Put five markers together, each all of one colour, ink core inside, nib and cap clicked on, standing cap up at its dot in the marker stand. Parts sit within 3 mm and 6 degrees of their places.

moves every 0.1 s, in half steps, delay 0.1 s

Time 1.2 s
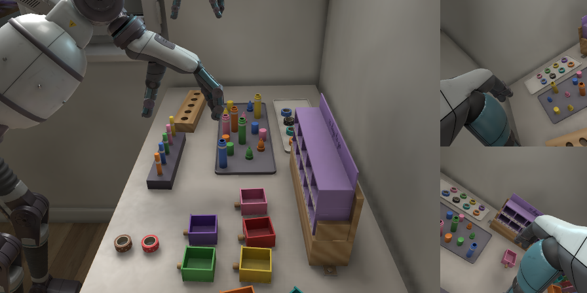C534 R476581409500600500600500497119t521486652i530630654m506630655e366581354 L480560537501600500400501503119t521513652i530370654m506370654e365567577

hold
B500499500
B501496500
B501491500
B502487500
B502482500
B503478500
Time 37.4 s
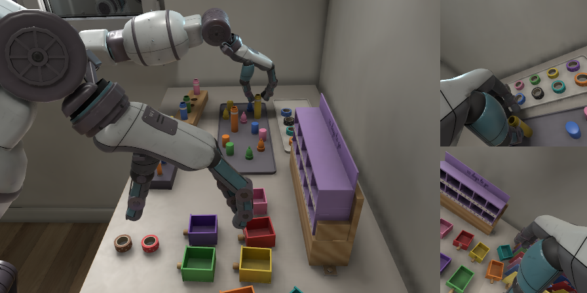C534 R484581335500600500600500497119t521486652i530630654m506630655e374581279 L527616498503600501404503473026t522464653i534418654m509418654e385570487

L500506500m500505500
Lt500496500i500505500m500505500
Lt500496500i500505500m500505500
Lt500501500i500505500m500501500
Li500505500
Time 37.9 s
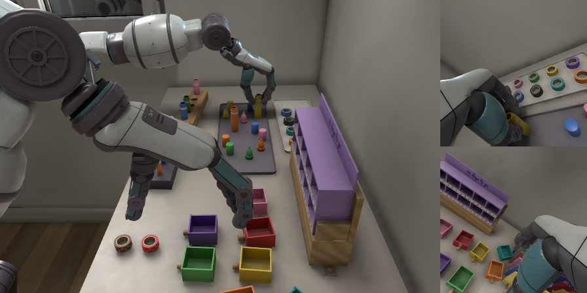C534 R484581335500600500600500497119t521486652i530630654m506630655e374581279 L527618498503600501404504473015t522460653i534425655m509425655e385570487

Lt500496499i500501499m500502499
Lt501490498i499501499m500505499
Lt500492498i500500499m500503499
Lt500493498i499502499m500504498
L497490501t500493498i499504499
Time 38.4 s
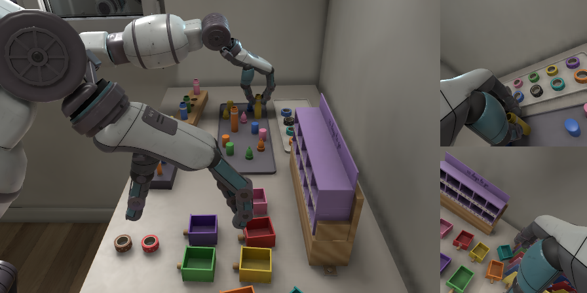C534 R484581335500600500600500497119t521486652i530630654m506630655e374581279 L527619498503600501404504473013t522459653i534427655m509426655e385570487

L491472501t500492498m499505498
L473450506
L442438514
L415438522t500491498
L398446527t500490497i500505498m500505498
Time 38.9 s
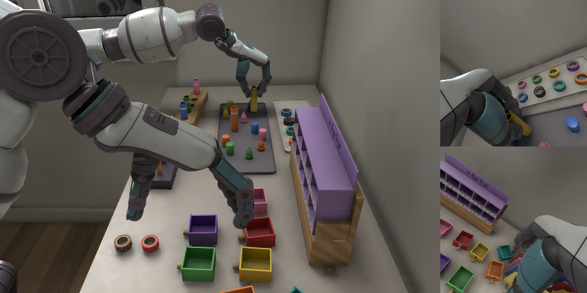C534 R485581334500600500600500497119t521486652i530630654m506630655e374581279 L522610499504600501404504473012t522459653i533427655m508426654e380571491

L392460527t500489497m500506498
L387470527i499505498
L385482527
L385494529
L390510526
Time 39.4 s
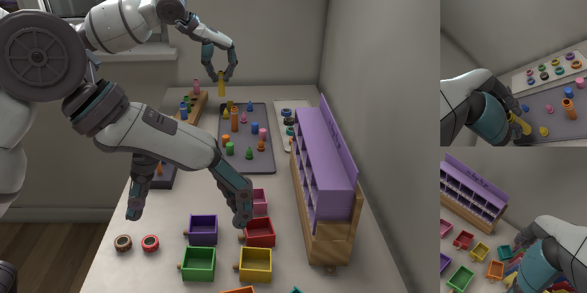C534 R484581335500600500600500497119t521486652i530630654m506630655e374581279 L495600505505600502404505473012t522459653i534427654m509426655e356574505

L401522524
L424530519
L449532512
L474524508
hold
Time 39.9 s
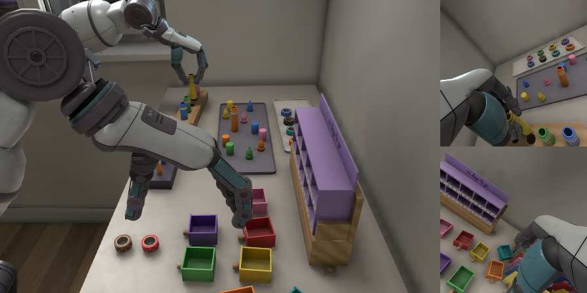C534 R484581335500600500600500497119t521486652i530630654m506630655e374581279 L473605510504600501404504473012t522459653i533427654m509426655e334576512

L497502501499498502500
hold
L500500500499500502500
hold
hold
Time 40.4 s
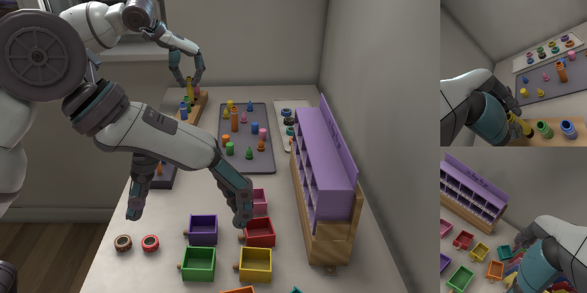C534 R484581335500600500600500497119t521486652i530630654m506630655e374581279 L472607511503600501404503472012t522459653i533427654m509426655e332576512

L499508502
L497516503
L497522503
L499522502
L501524498503500499500
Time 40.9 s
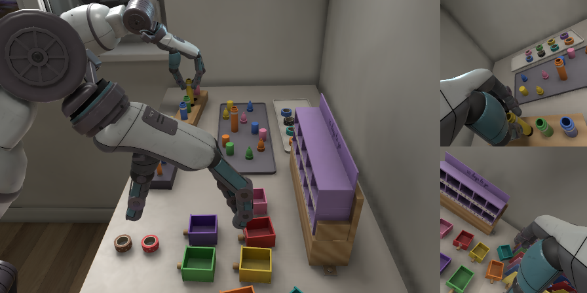C534 R484581335500600500600500497119t521486652i530630654m506630655e374581279 L472609511503600501404503473012t522459653i533427654m509426655e332576511

L499530496504500499500
L499534496504500499500
L499534497t499492498i500503499m500505498
L501524498503500499500t500497499i500501499m500502499
L500512500t500501500i500499500m500499500
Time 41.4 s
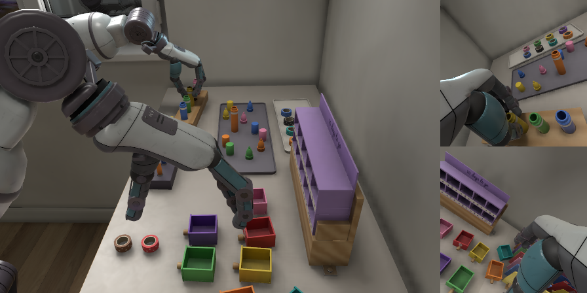C534 R484581335500600500600500497119t521486652i530630654m506630655e374581279 L472617511503600503404504473012t522459653i534427654m509426655e331578509

L500502500
Li500499500m500499500
Lt500501500i500499500m500499500
Lt500503500i500497500m500497500
Lt500505500i500496500m500496500
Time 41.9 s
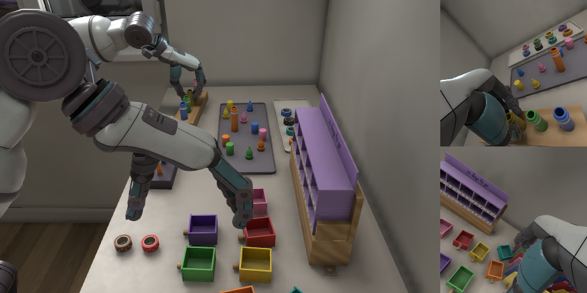C534 R484581335500600500600500497119t521486652i530630654m506630655e374581279 L472618511503600504404504473016t522461653i534425654m509424655e330579509

Lt500503500i500496500m500496500
L500498500t499500500m500498500
L501484498t500502500i500496501m500496500
L506468496500502500500t500506500i500493500m500494499
L523450480i500494500m500495500
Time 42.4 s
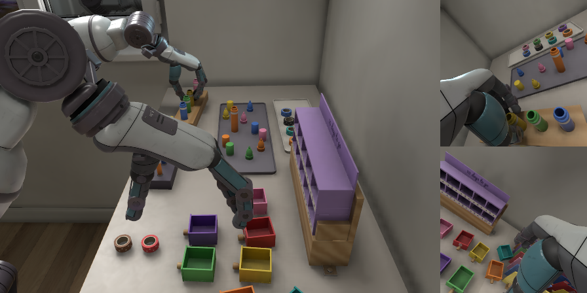C534 R484581335500600500600500497119t521486652i530630654m506630655e374581279 L472617511503600504404504473024t522464653i534420654m509419655e330579509

L542442463497502501500
L561446445497502501500t500501500
L570458437497504501500
L574472430
L574478430
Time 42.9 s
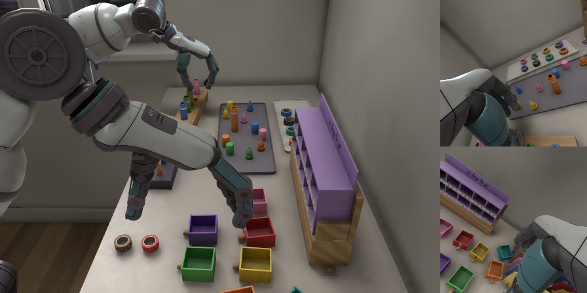C534 R484581335500600500600500497119t521486652i530630654m506630655e374581279 L482605501503600502403504475036t522470653i534414654m509414655e344578507

L575484428498502499500
L574492430498504499500
L570500437
L558506446
L541508461499502497500
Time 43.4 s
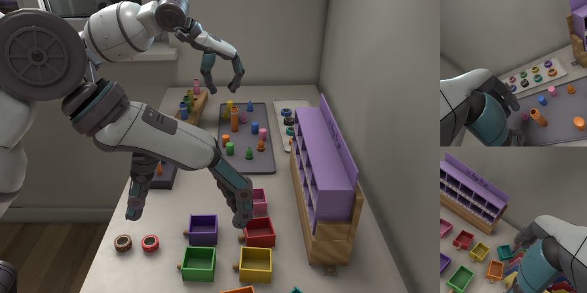C534 R484581335500600500600500497119t521486652i530630654m506630655e374581279 L501602484502600501403503477036t522470653i534414654m509414655e364578496

L525508477
L510506489
hold
L500500500500500500500
hold
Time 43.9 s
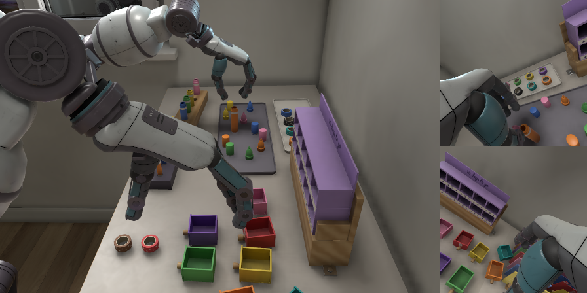C534 R484581335500600500600500497119t521486652i530630654m506630655e374581279 L507603478503600501403503478036t522470653i534414654m509414655e370578491

hold
L499516502t500496500i500503500m500504500
L497532501t500495500i500504500
L498550499t500499500i500499500m500501500
L501554498t500496499i500501500m500502499
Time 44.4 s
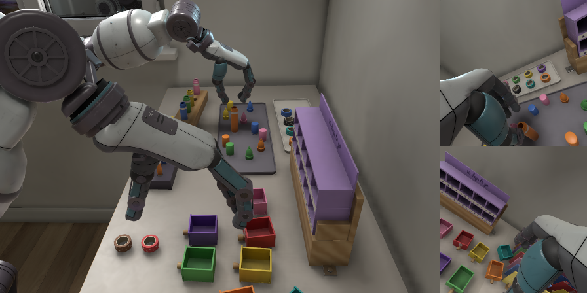C534 R484581335500600500600500497119t521486652i530630654m506630655e374581279 L507608478503600501403503478029t522467653i534417654m509418655e369579490

L501552498t499500500m500501500
L500546500t500499500i500501500m500501500
L500530500t500496499i499502499m500503499
L499518502t500498500i500502500m500503500
Lt500497500i500503500m500504500
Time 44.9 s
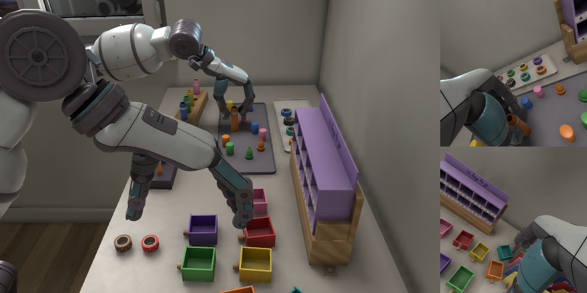C534 R484581335500600500600500497119t521486652i530630654m506630655e374581279 L507618478503600501403503478024t522464652i533418654m509420654e367582488

Lt500498501m500504501
Li500504500m500505500
Lt500497500m500505500
Lt500495500i500504501m500505500
Lt499500500i500504500m501500500
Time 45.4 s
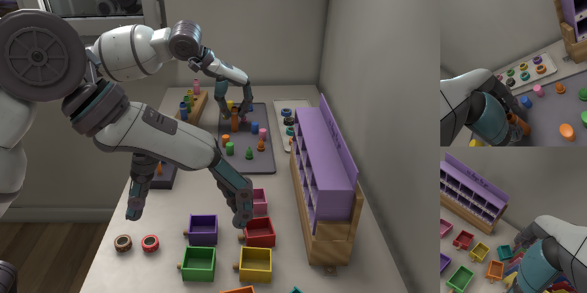C534 R484581335500600500600500497119t521486652i530630654m506630655e374581279 L507619478503600501403503478016t522461653i534423654m509426655e367582488

Li500505500
L500490500i500506500m500500499
L501472498t500498500i500501500
L492448512t501493498i499501499m499503499
L473436537t502488497i499502498m500505498e483480545
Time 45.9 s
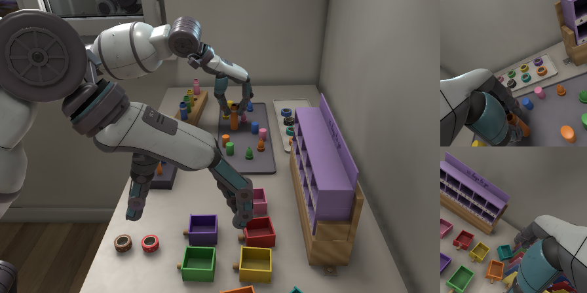C534 R484581335500600500600500497119t521486652i530630654m506630655e374581279 L507615478503600501403503478015t521462654i534427655m509426655e367581488

L453440564t502487496i499505498m500506498
L438456583t501490497
L431474591t500489497m499506498
L430488595499502502500i499506498
L430496595
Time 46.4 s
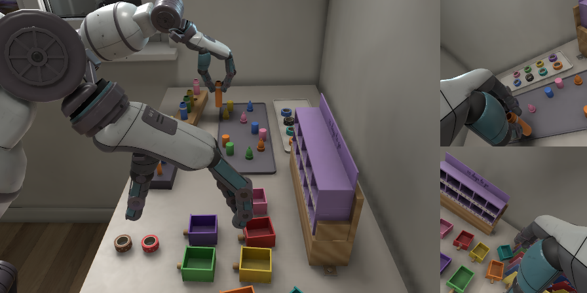C534 R484581335500600500600500497119t521486652i530630654m506630655e374581279 L494604495504600501403504478012t522459653i534427654m509427654e357577502

L432502595t500491498i499505499m500505498
L434508590t500493498i499504499m500504498
L438512583
L450514566
L467514548
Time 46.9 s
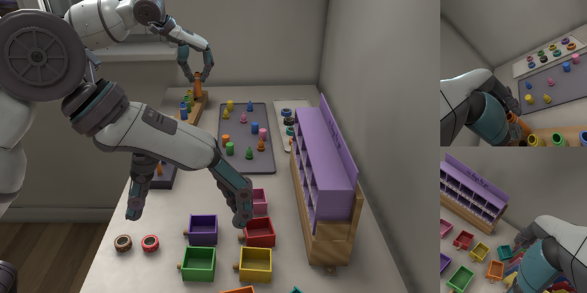C534 R484581335500600500600500497119t521486652i530630654m506630655e374581279 L477605517503600501402503479012t522460653i533427655m509427654e338572515

L483510526
L492504510
hold
hold
hold
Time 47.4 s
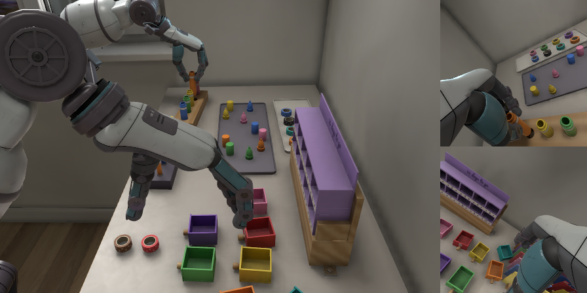C534 R484581335500600500600500497119t521486652i530630654m506630655e374581279 L474607522503600501402503479012t522460653i533427654m509427654e333570517

L502508501
L502516501
L500522500
L500522500
L498526499501500498500
L498532499499500497500
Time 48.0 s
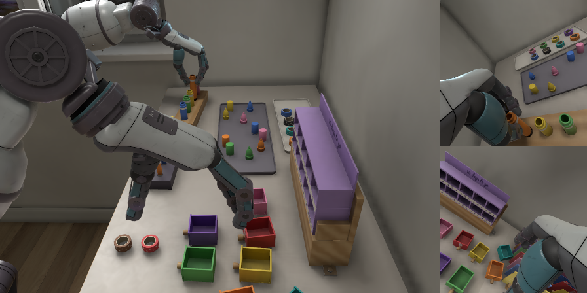C534 R484581335500600500600500497119t521486652i530630654m506630655e374581279 L474610522503600501402503479012t522460653i533427654m509427654e333571516

L497536501499500497500
L499532502499500497500t500494499i500502499m500503499
L500522500t500498500i500501500m500501500
Lt500501500i500499500m500499500
L500504500
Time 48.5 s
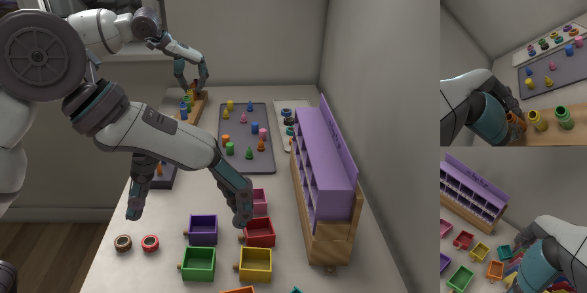C534 R484581335500600500600500497119t521486652i530630654m506630655e374581279 L474618522505600500402504479013t521460653i534427654m509427654e331574514

Li500499500m500499500
Lt500501500i500499500m500499500
Lt500503500i500497500m500497500
Lt500504500i500496500m500495500
Li500495500m500495500
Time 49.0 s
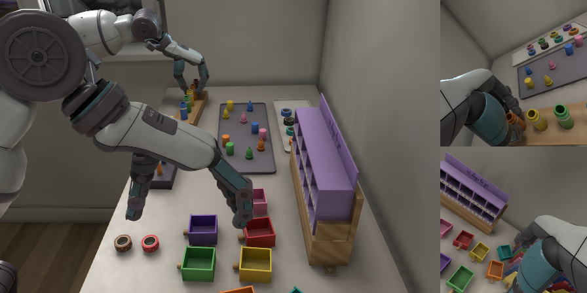C534 R484581335500600500600500497119t521486652i530630654m506630655e374581279 L474618522505600500402505479017t521463653i534425655m509425654e331574514

Lt500501500
L500488500t500501500i500497500m500497500
L500468500t500502500i500497500m500497500
L497454478i500497500
L489452439
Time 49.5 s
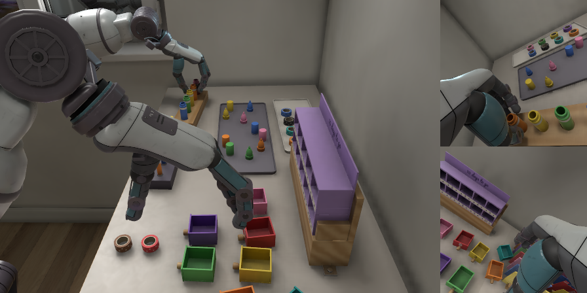C534 R484581335500600500600500497119t521486652i530630654m506630655e374581279 L474616522505600500402505479027t521466653i534419655m509418654e331573515

L483460406m500499500
L482466391
L481474386500498500500
L482480384
L482484384500500500500
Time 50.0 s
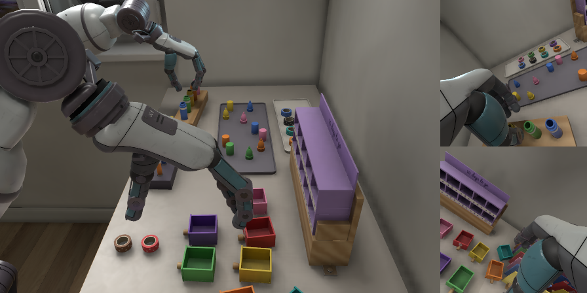C534 R484581334500600500600500497119t521486652i530630654m506630655e374581279 L470606501505600500403505478030t521467653i534417655m509417655e330577511

L482484384
L482486384
L482486384
L482488384500500500500
L480490384
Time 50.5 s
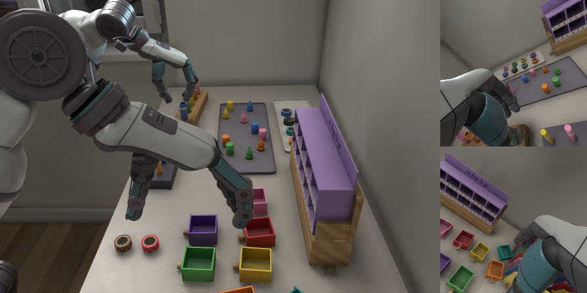C534 R484581335500600500600500497119t521486652i530630654m506630655e374581279 L466602472506600501403506478030t521467653i534417655m509417655e333585501

L480494384
L482496384
L483500389
L484504397502500501500
L486506417
